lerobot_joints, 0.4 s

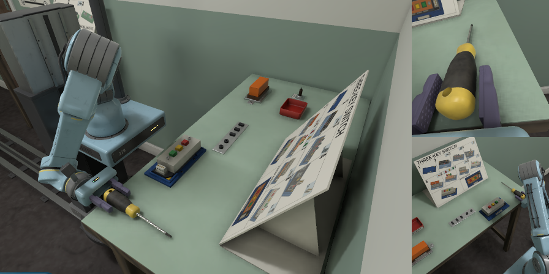R joints 26 54 -38 135 77 141 -37, 446 -297 17, 100 -1 -8, -1 -100 0, 46. Torso joints 437. Camera 856 -500 513, -44 67 -61, 84 54 -2
{"j1.pos": 25.7, "j2.pos": 53.9, "j3.pos": -38.0, "j4.pos": 134.7, "j5.pos": 76.9, "j6.pos": 141.5, "j7.pos": -36.9, "grip.pos": 63, "t1.pos": 437.1}

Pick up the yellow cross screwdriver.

{"j1.pos": 25.2, "j2.pos": 53.9, "j3.pos": -36.3, "j4.pos": 134.0, "j5.pos": 79.3, "j6.pos": 140.7, "j7.pos": -36.1, "grip.pos": 63, "t1.pos": 437.0}
